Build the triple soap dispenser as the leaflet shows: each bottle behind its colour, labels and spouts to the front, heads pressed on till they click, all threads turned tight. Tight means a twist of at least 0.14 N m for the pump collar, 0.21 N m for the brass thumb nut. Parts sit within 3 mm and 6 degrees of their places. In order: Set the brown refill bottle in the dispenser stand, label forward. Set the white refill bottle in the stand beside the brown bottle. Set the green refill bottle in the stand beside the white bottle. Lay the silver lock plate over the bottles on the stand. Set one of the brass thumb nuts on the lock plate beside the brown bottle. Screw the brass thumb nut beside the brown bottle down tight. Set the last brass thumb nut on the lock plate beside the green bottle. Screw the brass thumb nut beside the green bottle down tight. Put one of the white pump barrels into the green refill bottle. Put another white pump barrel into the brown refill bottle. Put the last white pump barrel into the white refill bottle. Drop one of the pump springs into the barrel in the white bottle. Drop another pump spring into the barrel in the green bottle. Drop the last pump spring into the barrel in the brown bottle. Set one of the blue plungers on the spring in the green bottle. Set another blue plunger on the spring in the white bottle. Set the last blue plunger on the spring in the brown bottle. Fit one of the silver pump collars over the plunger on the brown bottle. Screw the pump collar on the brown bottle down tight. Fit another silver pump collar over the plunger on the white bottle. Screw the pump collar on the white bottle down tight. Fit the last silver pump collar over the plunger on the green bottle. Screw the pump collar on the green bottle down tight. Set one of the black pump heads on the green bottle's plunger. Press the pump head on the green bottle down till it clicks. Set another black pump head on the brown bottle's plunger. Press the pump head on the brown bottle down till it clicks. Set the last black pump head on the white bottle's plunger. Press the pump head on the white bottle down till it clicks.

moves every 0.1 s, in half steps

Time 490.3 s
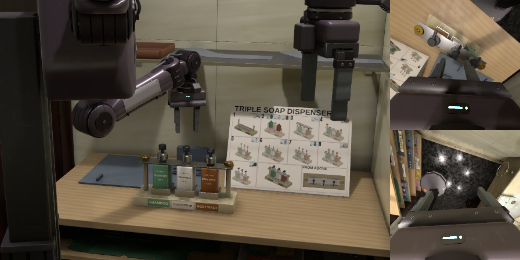C516 R548550447500600500516500401110e473467443 L494621661500600500403500475046e433594600

hold
L498500501
hold
hold
L505494509504500494500
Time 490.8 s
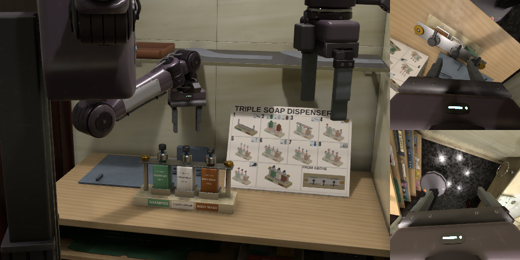C516 R548550447500600500516500401110e473467443 L494621661500600500403500475060e433594600

L513488519511500490500
L523482528516500486500
L529476534518500480500
L533472539521500477500
